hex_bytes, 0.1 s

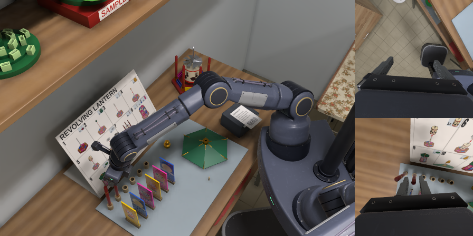R -205 1107 676, -26 96 9, 32 0 95, 28. L 199 884 220, 0 100 0, -15 0 99, 110. Base. Camera 1257, 1 76 65, 100 -1 0

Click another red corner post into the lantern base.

800800800800800800FEF800800800800800800000800800800
